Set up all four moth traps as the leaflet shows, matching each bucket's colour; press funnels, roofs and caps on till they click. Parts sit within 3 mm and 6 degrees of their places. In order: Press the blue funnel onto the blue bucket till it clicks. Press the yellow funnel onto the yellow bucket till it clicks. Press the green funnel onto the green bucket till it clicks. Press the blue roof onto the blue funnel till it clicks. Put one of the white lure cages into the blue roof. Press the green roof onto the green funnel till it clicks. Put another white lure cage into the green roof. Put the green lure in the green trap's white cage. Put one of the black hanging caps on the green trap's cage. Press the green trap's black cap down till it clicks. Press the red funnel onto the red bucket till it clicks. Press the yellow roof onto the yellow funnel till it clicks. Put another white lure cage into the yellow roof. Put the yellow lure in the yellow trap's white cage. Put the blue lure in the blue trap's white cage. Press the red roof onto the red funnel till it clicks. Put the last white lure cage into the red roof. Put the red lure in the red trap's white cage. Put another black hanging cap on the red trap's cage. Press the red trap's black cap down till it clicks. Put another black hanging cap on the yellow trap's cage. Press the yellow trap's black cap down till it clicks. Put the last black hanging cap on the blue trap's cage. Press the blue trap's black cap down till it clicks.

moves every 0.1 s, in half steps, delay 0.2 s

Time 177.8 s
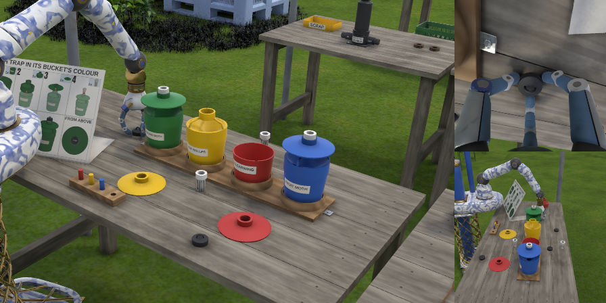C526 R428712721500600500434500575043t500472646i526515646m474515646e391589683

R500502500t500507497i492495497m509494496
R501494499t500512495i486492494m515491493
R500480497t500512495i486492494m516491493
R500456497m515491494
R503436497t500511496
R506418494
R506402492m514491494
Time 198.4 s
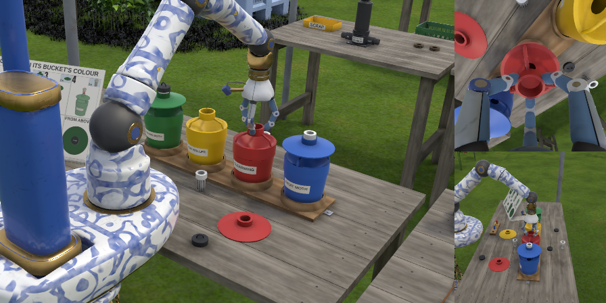C526 R526668638500600500536500593041t500471645i525515645m475514645e479566584

R501528501
R501532501i460477470m540477470
R501534501
R500536500
hold
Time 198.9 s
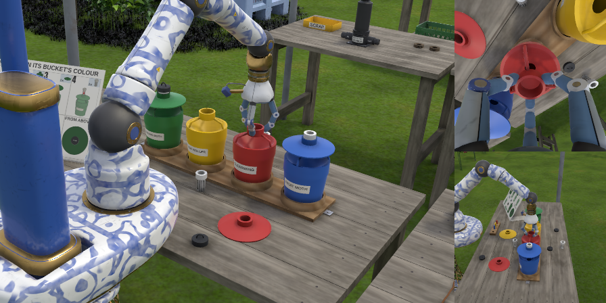C526 R525669638500600501536499593041t500471644i525515644m475514644e479567584

hold
R501524501t500518493i477486489m523487489
R501514501t500499500i499499501m501499501
R501508501i500500501m500500501
R500502500t500499500i500501500m499500500
Rt500499500i500501500m499501500
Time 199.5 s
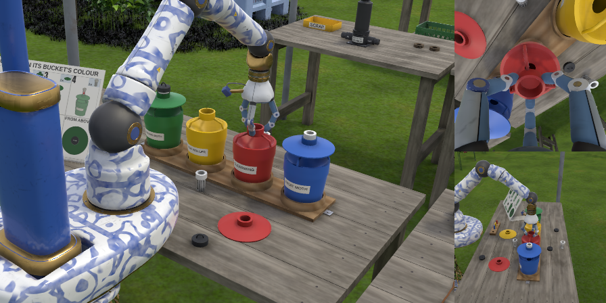C526 R526669638500600500536500593044t500469644i526515645m474514645e479567584

Rt500498500i501501499m499501499
Rt500493501i506503500m494504500
R500498500t500492502i508504501m492505501
R500488500t500495502m494504502
R500476500t500498501i503502501m497502501
R497456500
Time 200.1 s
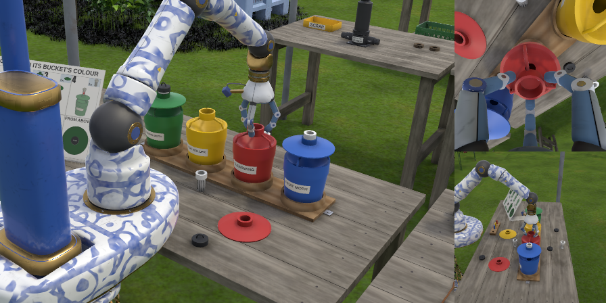C526 R525669638500600500536500593057t500463645i531518645m469518645e479567584

R490440498500502500500t500502500i499499501m502499500
R472442500500510500500t500503500i496497500m505497500
R451458498500516500500t500516496i480488494m520488494
R422480498500524500500t500502500i498499500m502499500
R401496496500530500500m497502501
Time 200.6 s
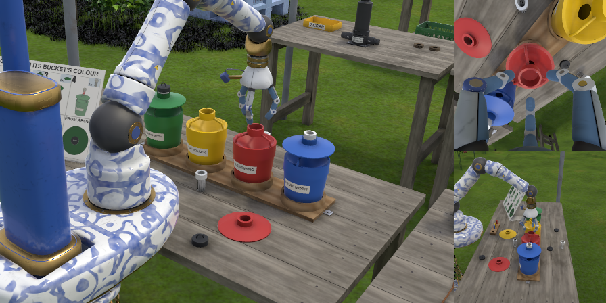C526 R523657638500600500539500592060t500462646i533519646m467519646e475562580

R390512496499532501500
R390524496500532503500
R393536496501532501500
R398540496500532500500
R410538496499528501500
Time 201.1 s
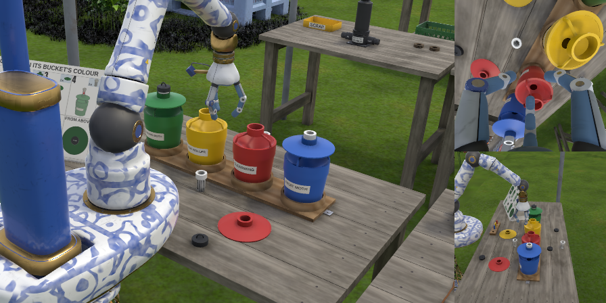C526 R498658637500600500561500579055t500465646i531518646m470518647e462554576

R425532498500522503500
R448522498501516501500
R467512498500510500500
R486506500
hold
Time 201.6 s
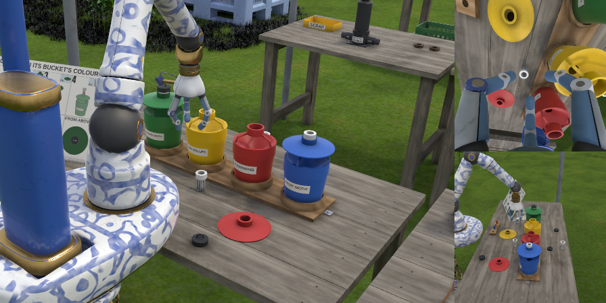C526 R476666636500600500578500563055t500465646i531518646m469518647e453553576

hold
hold
hold
B501495501
B502490501
B502489501
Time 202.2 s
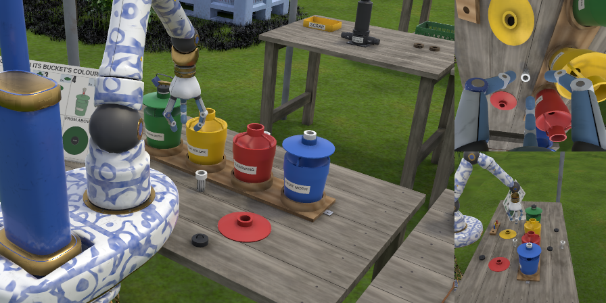C526 R474667636500600500579500562055t500465646i531518646m469518647e452553577

hold
hold
hold
hold
hold
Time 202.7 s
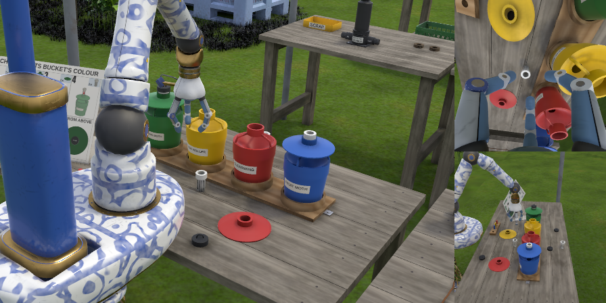C526 R477667634500600500579500562055t500465646i531518646m469518647e455553575

hold
R494506500500502500500
R486512500500504500500
R472524500500508500500
R459536498500512500500
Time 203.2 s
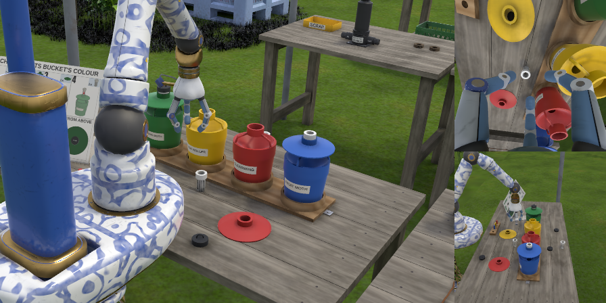C526 R477668634500600500579500561055t500465646i531518646m469518647e455553575

R443548497500516500500
R432558497500520500500
R425564498500522500500
R422566498501524501500
R425566498501522501500
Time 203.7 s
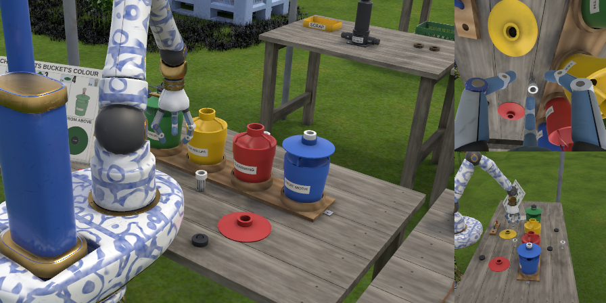C526 R465678634500600499586500551055t500465646i531518646m469518647e450556580

R432564497501520501500
R443560497500516500500
R460550497500512500500
R476536498501508501500
R487522498
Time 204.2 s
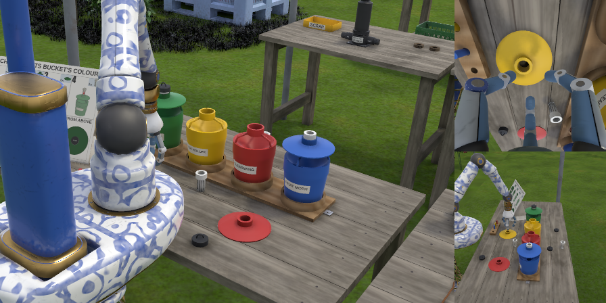C526 R447695633500600499594500534055t500465646i531518646m469518647e440564590

R494510500
R497502500500500500500
R500500500
hold
hold
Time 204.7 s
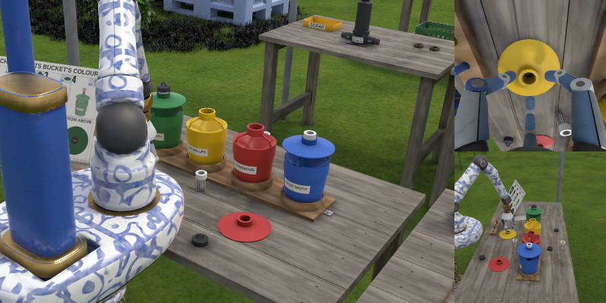C526 R443701633500600500595500531055t500465646i531518646m469518647e438568593

hold
hold
R500514497
R499528496t500502500i498499500m502498500
R499532496t500508500i493496500m507496500
R499528496t500503500i498499500m502499500
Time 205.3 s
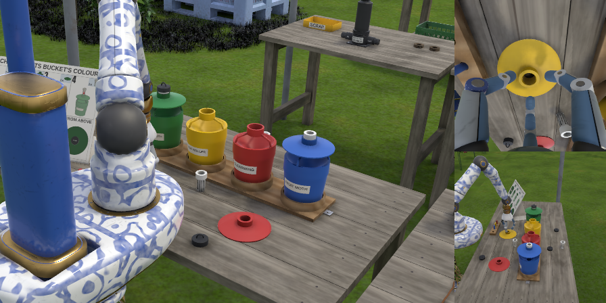C526 R443703632500600500595500531055t500465646i531518646m469518647e438568593

R499520499t500510497i487492496m513492495
R500512500t500501500i499499500m502499500
Rt500503501i497498501m503498501
Rt500506499i491496498m508496498
Rt500521491i473485485m527485485
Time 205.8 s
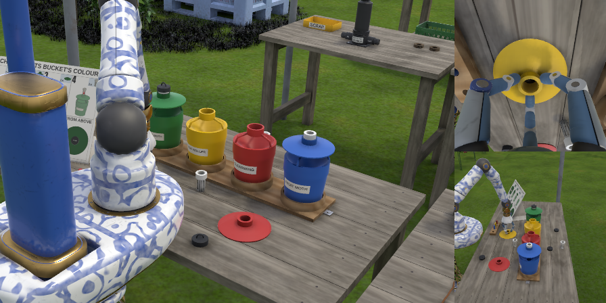C526 R443709632500600500595500531040t500472645i524514645m476513645e438572597

Rt500533481i461477469m539478469
R501490501t500533479i460477466m540477466
R504478501501502499500i461478468m539478468
R511460503501504499500t500532480
R520442506500506500500t500531481m538477469
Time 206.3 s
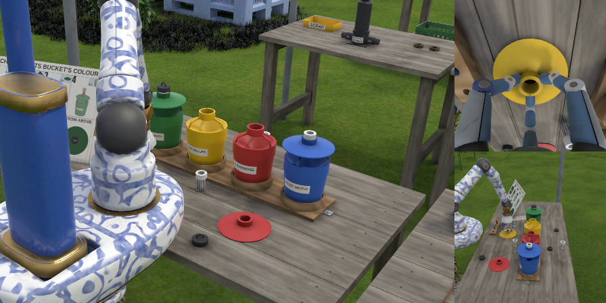C526 R443707632500600500595500530034t500475645i522512645m479513645e438572597

R531424512500510500500t500531482i460477468
R542412515500514500500
R547408516500516500500
R548406517500516500500
R549406519499516499500
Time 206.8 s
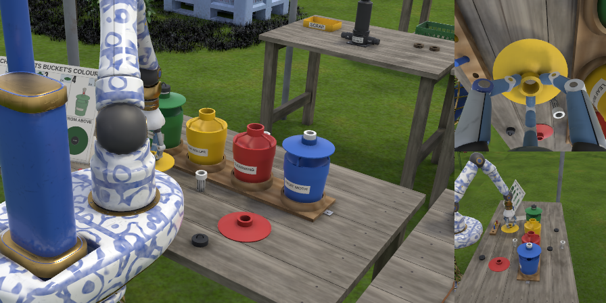C526 R450689635500600501598500522034t500476644i522513645m479513645e440563588

R552408519497518500500
R556412520499520499500
R561418522500520500500
R556432520500518500500
R549448516500516500500
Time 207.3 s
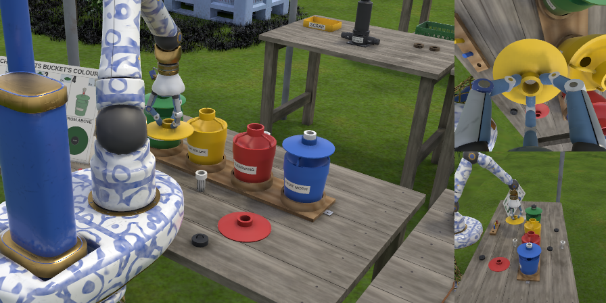C526 R464665640500600500600500506034t500476644i522513645m479513645e444554578

R534466512499510499500
R521480507499506499500
R510492504m537476469
hold
hold
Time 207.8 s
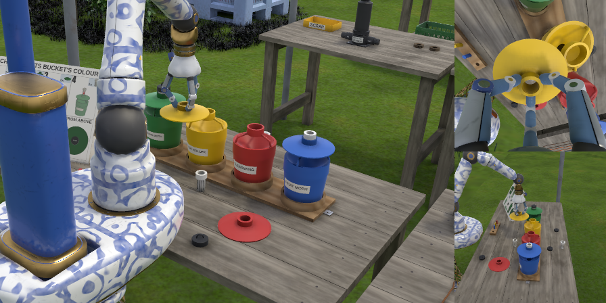C526 R474655643500600500600500496034t500476644i522513645m479513645e447554577

hold
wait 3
R506500509
R515500519
R529502536i460478467m538476469
R542504551
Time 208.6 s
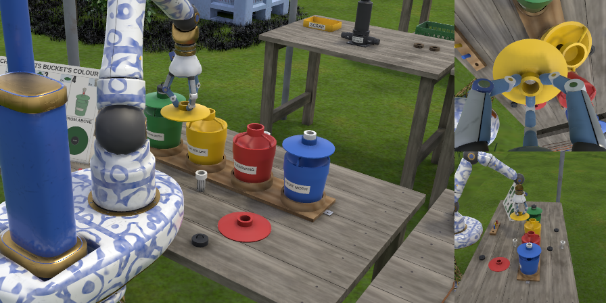C526 R474655645500600500600500496034t500476644i522513645m479513645e448554577

R552508567
R555514570
R546520556503502500500
R531524537
R515522519
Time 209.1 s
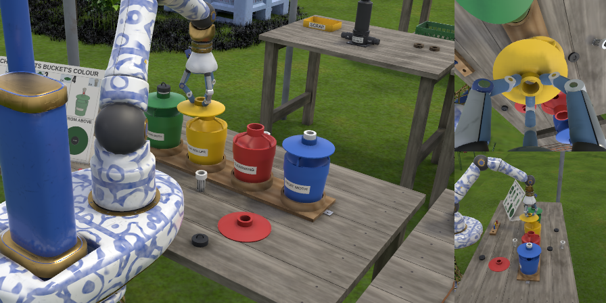C526 R486657660500600499600500496034t500476644i522513645m479513645e453564590

R504518507
R500518500
R500518497
R500518497
R500518497
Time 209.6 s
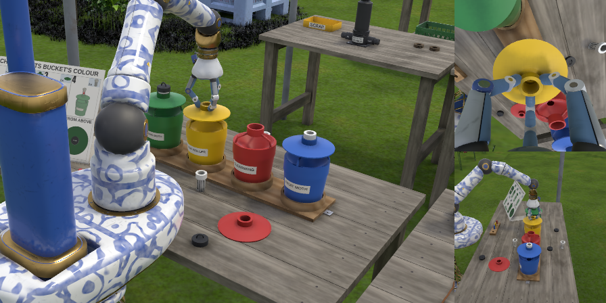C526 R489663663500600500600500495034t500476644i522513645m479513645e456570595

R501524499
R500528500i461477469m539477469
R500532500
R501534499
R501534499
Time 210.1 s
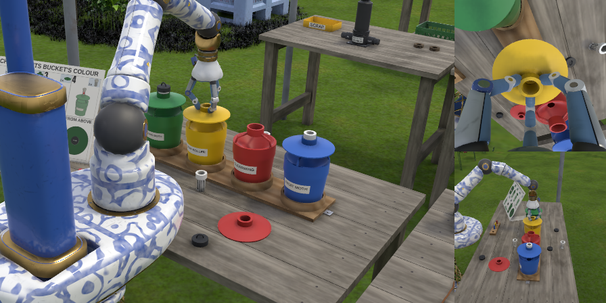C526 R489664663500600501600500495033t500476644i522513644m479513644e456570595

hold
R500534500
R500534500497498500500
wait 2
R501524499t500524488i469481480m531482480
R501512499t500509496i488493495m512493495
R501506499t500499500i499500500m500500501
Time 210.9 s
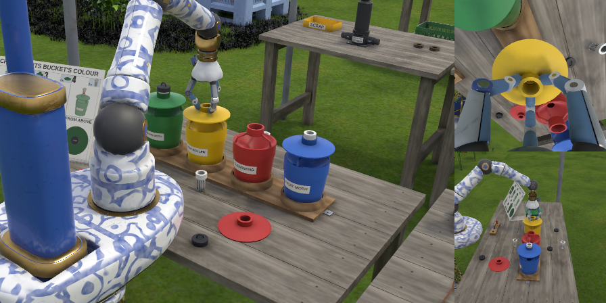C526 R489664663500600502600500495033t500476644i522513644m479512644e456570595

R499502499i500501500
R499502499t500499500i501501500m499501500
Rt500499500i501501500
Rt500495500i504502500m495503499
R500500500t500492502i506503501m493504501
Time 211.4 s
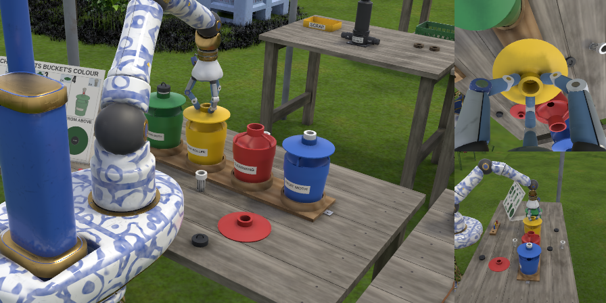C526 R489664663500600501600500496038t500473644i524514645m477514645e456570595

R500492500i508504502m492504502
R501480499m495502502
R500458497i502501501m498501501
R500444492
R499446476500496500500
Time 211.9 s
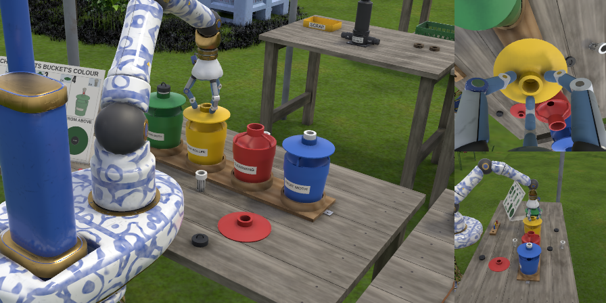C526 R489662663500600500600500496055t500465646i531518647m469518646e456569595

R498458458500492500500t500502500i497499500m502499500
R495476432500486500500t500503500i494497499m505497499
R494494411497480500500t500516495i479488492m521488492
R495512401497478500500t500501500i498499500m502499500
R495530401499480501500t500513496i485491494m515491494
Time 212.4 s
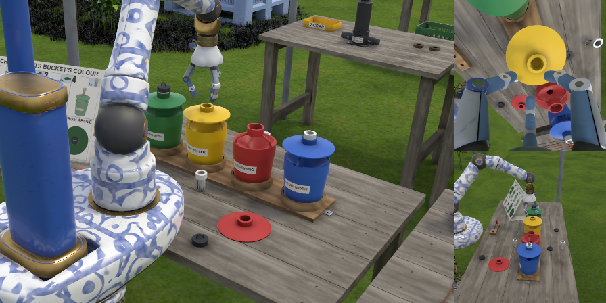C526 R488651654500600501600500501052t500466646i529517647m471517646e455560585

R495548409499482501500t500493503i509505504m491505504
R495564424497484500500
R496584450497490500500
R497598475499494501500i505503501
R500604492
